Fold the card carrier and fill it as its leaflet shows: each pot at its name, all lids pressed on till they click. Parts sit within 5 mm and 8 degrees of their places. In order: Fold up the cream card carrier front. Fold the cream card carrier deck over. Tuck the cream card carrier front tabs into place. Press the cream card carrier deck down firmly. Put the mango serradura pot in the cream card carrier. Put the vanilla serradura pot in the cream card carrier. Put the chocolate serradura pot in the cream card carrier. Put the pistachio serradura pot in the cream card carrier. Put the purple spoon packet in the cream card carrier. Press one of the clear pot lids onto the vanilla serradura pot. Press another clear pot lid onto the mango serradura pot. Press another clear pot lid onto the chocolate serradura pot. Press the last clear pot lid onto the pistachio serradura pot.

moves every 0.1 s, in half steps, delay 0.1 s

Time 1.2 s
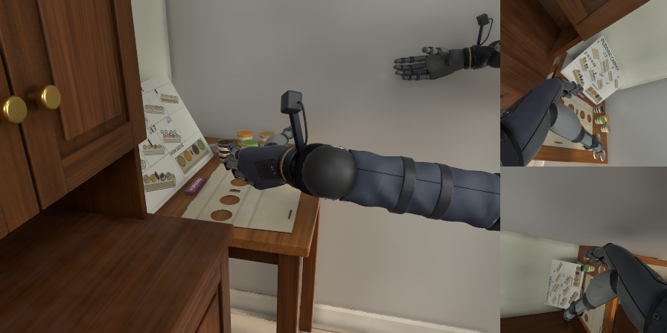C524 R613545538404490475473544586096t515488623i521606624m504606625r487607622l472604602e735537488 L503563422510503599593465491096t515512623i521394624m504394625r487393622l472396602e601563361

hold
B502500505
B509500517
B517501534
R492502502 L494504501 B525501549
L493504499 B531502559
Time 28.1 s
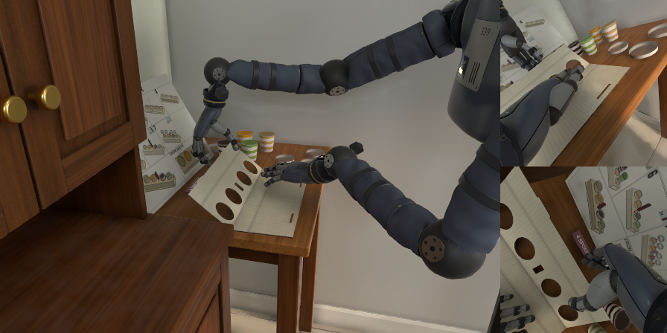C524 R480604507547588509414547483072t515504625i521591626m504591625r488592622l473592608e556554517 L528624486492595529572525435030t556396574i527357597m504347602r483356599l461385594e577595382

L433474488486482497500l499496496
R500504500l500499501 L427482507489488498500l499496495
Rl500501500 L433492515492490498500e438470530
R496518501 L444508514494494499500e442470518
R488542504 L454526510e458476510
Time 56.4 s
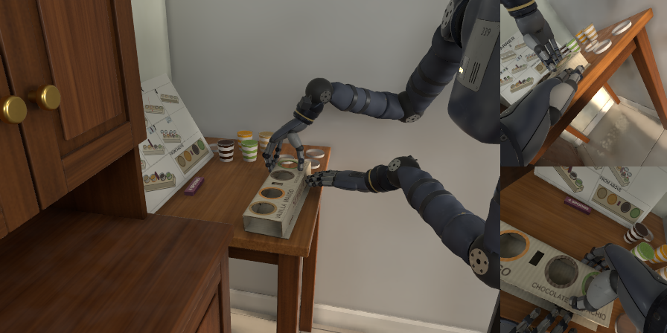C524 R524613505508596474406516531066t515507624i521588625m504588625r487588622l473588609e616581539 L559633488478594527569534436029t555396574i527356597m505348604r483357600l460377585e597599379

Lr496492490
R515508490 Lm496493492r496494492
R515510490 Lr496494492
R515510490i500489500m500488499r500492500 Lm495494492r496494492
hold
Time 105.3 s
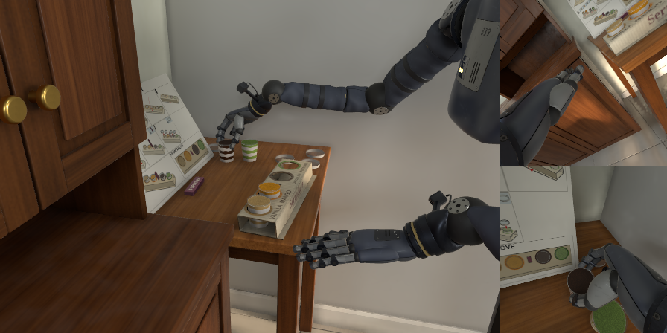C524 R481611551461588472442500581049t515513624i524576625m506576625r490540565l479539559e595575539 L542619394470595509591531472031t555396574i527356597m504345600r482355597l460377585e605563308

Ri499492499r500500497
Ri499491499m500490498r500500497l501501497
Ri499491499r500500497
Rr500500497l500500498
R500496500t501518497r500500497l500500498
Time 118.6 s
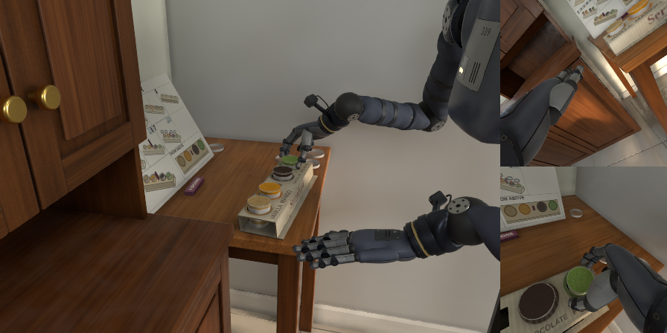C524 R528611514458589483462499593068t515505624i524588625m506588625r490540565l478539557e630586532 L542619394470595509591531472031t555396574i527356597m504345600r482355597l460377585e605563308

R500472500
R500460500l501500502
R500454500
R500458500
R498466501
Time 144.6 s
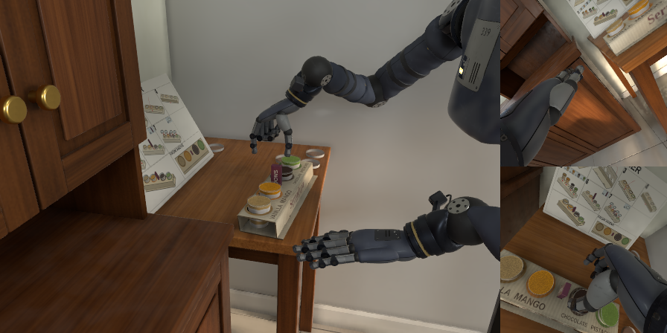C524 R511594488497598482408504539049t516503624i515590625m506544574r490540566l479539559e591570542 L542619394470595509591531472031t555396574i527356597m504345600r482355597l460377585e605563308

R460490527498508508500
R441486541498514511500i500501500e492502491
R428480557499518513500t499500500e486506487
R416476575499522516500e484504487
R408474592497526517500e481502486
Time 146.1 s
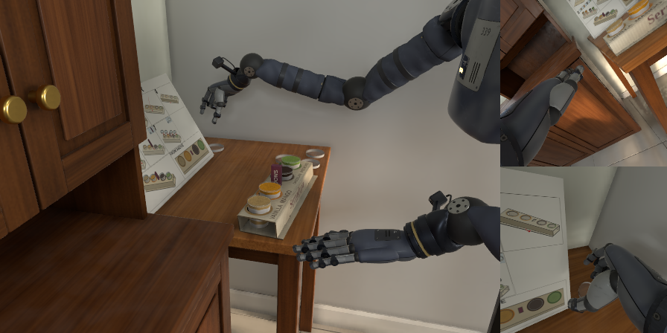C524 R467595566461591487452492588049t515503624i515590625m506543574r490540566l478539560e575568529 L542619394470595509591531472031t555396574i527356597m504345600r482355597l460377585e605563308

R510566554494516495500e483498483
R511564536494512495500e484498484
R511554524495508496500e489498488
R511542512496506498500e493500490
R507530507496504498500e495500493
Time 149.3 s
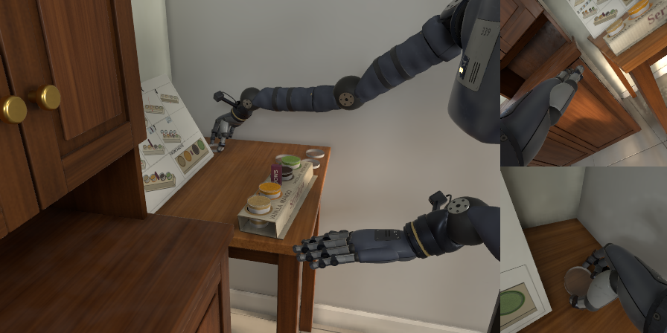C524 R470622576464592485462500592038t515510624i515581626m506543574r490540566l478539560e569567525 L542619394470595509591531472031t555396574i527356597m504345600r482355597l460377585e605563308

Rt502521498i502480497m501500497r500500497
Rt502523497i502478496l501500497
Rt501525496i502475495m500500497r500500497l501500497
Rm500500497r500500497
Rm500500497r500500497l501500497
R500494500m500500497r500500497
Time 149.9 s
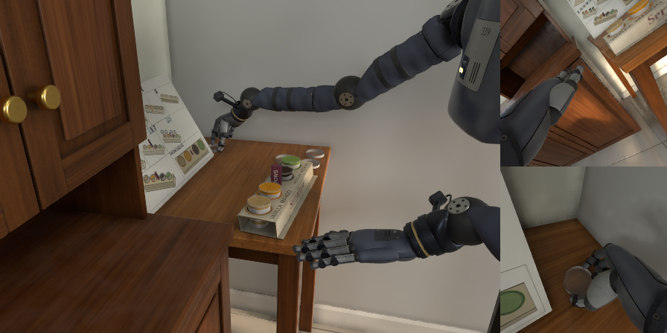C524 R470622576464592485462500592035t515512624i514580625m506544569r490540562l479539556e569567525 L542619394470595509591531472031t555396574i527356597m504345600r482355597l460377585e605563308

R502482499
R502472499m500500497r500501497l500500498
R500470500
R500478500m500500497l500501498
hold
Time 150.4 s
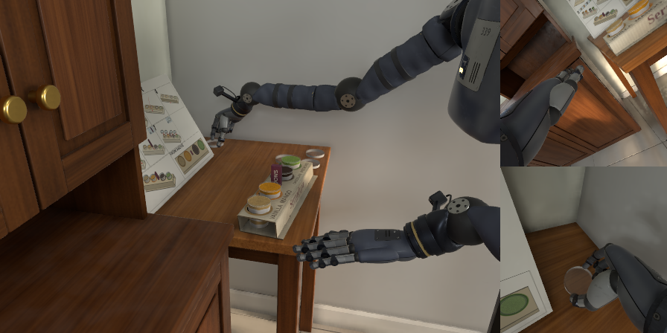C524 R470617576464592485462500592035t515512624i514580625m507544565r490540558l479539553e570568525 L542619394470595509591531472031t555396574i527356597m504345600r482355597l460377585e605563308

Rm500501498r499501499l500501499
hold
hold
R505494482500498500500r500501499l500501499
R512486460500496500500
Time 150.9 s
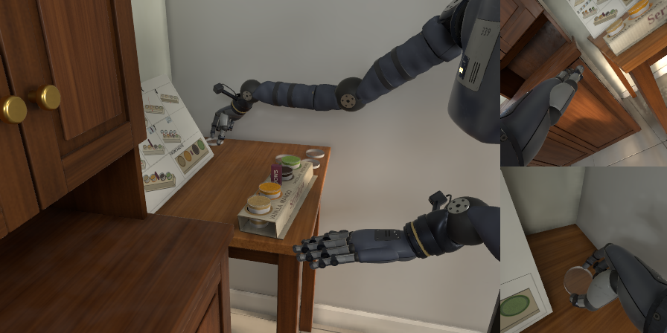C524 R471616575464592485461500592036t515512624i514580625m506545563r490541557l479541551e571569524 L542619394470595509591531472031t555396574i527356597m504345600r482355597l460377585e605563308

R519478436500492500500
R524472418500488500500
R526470404500486500500
R527470399500486500500
R529472395499486498500e537536472
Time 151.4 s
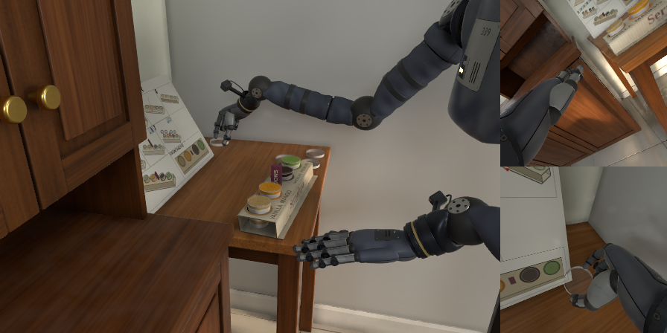C524 R477608552465592482452499588036t515512624i514580625m506545563r490542556l478541551e582582517 L542619394470595509591531472031t555396574i527356597m504345600r482355597l460377585e605563308

R529476395499486498500
R528482393499486498500
R528490393499486498500e533522487
R530496392498486501500e534518493
R530500392500484500500e531514496
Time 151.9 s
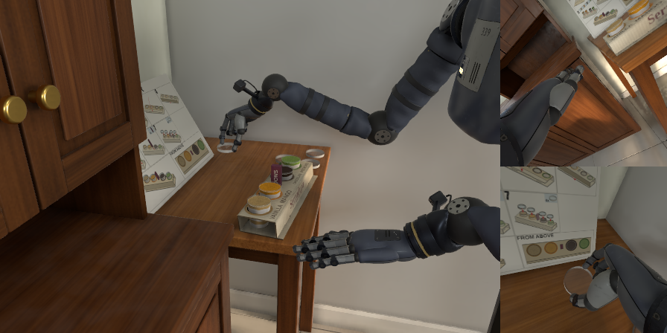C524 R485604523468592478442499581036t515512624i514580625m506545563r490542556l478541551e591589511 L542619394470595509591531472031t555396574i527356597m504345600r482355597l460377585e604563308

R530500392499484498500e524512496
R528500393499486498500e520512486
R528500396497486499500e514510488
R527500401499486498500e509506496
R523500421500488500500t500524496r500501499l500501500e507504493
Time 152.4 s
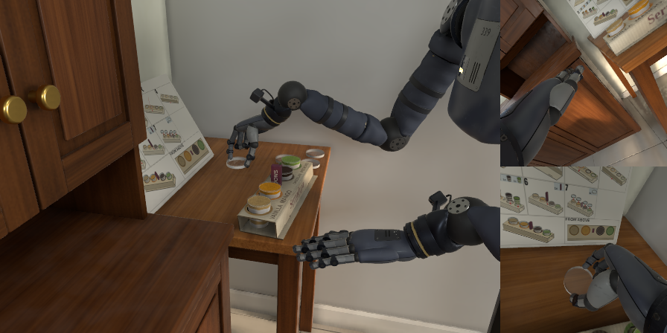C524 R493604495471592474432500573036t515512624i514580625m506545563r490542556l478541551e596592509 L542619394470595509591531472031t555396574i527356597m504345600r482355597l460377585e604563308

R519500436500490500500e503500498
R515502444499492498500e497496507
R512500448499494498500e496498501
R514500449498494501500e499502491
R515500448498492501500e497502495
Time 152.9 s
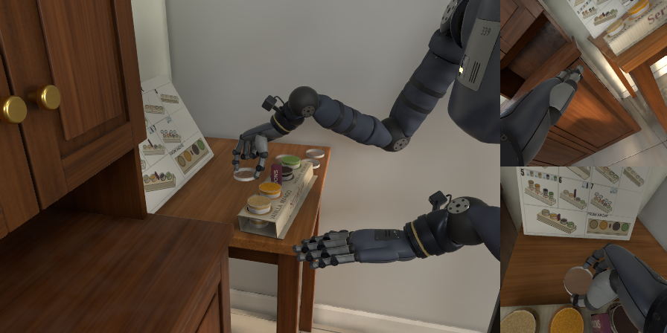C524 R497604479473592471427500568036t513512624i514580625m506545563r490543556l478542551e596592508 L542619394470595509591531472031t555396574i527356597m504345600r482355597l460377585e605563308

R515500448500492500500e491496504
R515498448500492500500e490496500
R515498448500492500500e489496498
R514500447499494498500e486494500
R512500448499494498500e485494496
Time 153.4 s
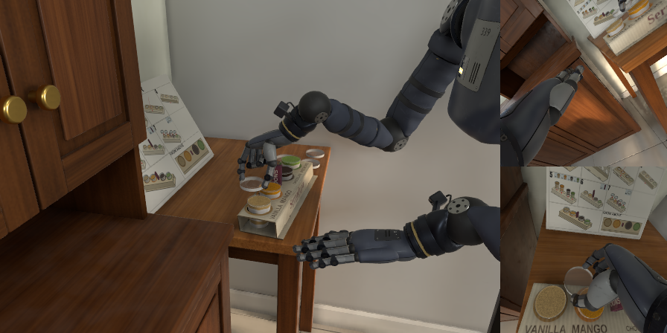C524 R501604465475592470422500563036t513512624i514580625m506545563r490543556l478542551e593591508 L542619394470595509591531472031t555396574i527356597m504345600r482355597l460377585e605563308

R514500449500492500500e485496496
R515500451500492500500e483494500
R513500459e485494496
R506500477
R502500492500498500500
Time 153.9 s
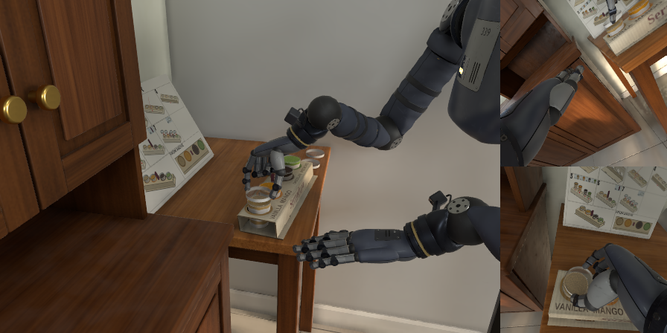C524 R504604453477592469420500560036t513512624i514580625m506545563r490543556l478542551e590590506 L542619394470595509591531472031t555396574i527356597m504345600r482355597l460377585e605563308

hold
R501500502
hold
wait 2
R500502500
Rt503524496
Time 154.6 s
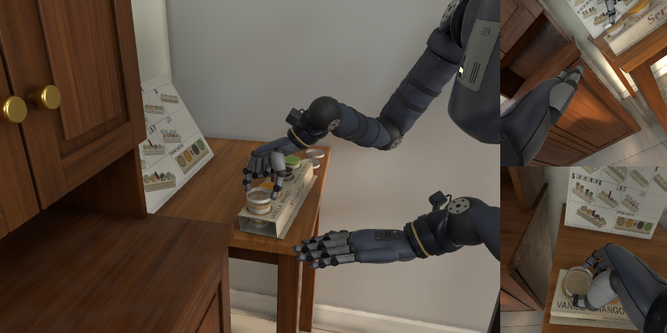C524 R504604453477592468419500559036t513512624i514580625m506545563r490543556l478542551e590590506 L542619394470595509591531472031t555396574i527356597m504345600r482355597l460377585e605563308

hold
hold
R500506500
R500510500
R500512500
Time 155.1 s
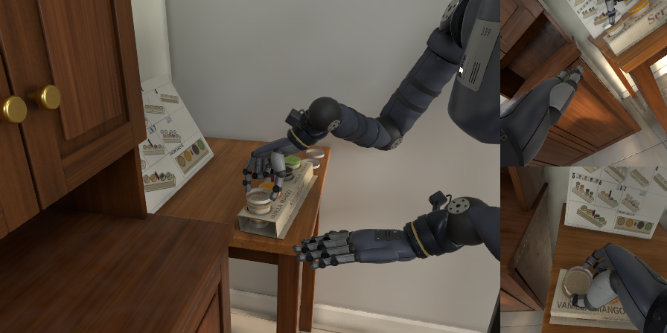C524 R504605453477592469419500559036t515512624i514580625m506545563r490543556l478542551e590590506 L542619394470595509591531472031t555396574i527356597m504345600r482355597l460377585e605563308

R500512500
hold
hold
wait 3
R500498500
hold
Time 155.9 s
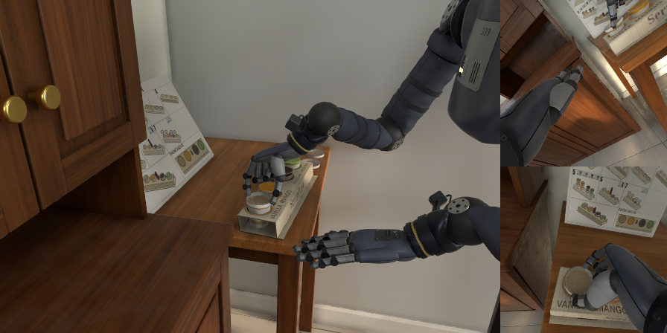C524 R504607453477592469419500559036t515512624i514580625m506545563r490543556l478542551e591590506 L542619394470595509591531472031t555396574i527356597m504345600r482355597l460377585e605563308

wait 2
R500508500
R500516500
R500520500
R501524502
R501522502t499524496
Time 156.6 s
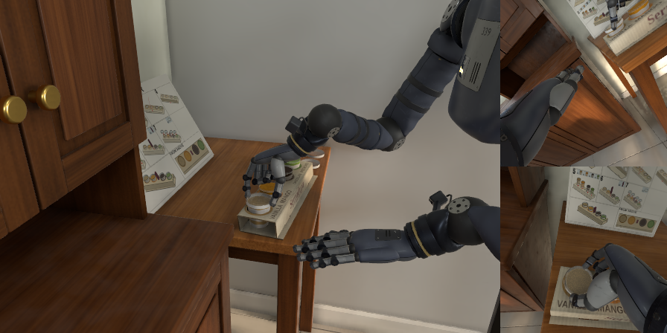C524 R504609453476592468419499559036t516512624i514579625m506545563r490543556l478542551e592591506 L542619394470595509591531472031t555396574i527356597m504345600r482355597l460377585e605563308

hold
R500518500
R500516500
R500508500
R500498500
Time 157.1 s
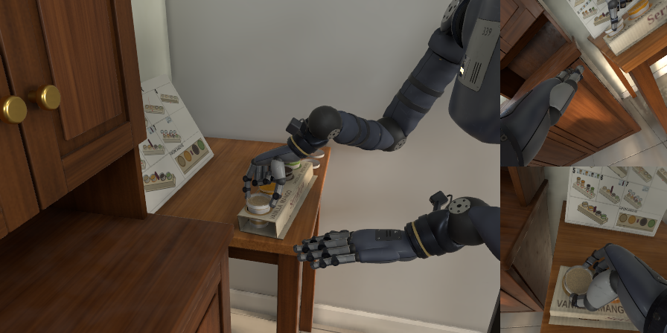C524 R504609453476592468419499559036t516512624i515579625m506545563r490543556l478542551e592591506 L542619394470595509591531472031t555396574i527356597m504345600r482355597l460377585e605563308

R500488500
R500482500
R500484500
hold
hold
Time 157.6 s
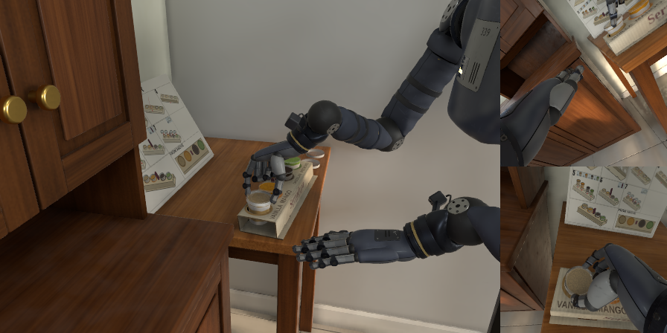C524 R504606453477592468419500559035t513512624i514579625m506545563r490543556l478542551e591590506 L542619394470595509591531472031t555396574i527356597m504345600r482355597l460377585e605563308

hold
hold
R502506499
R502512499
R502510499
hold
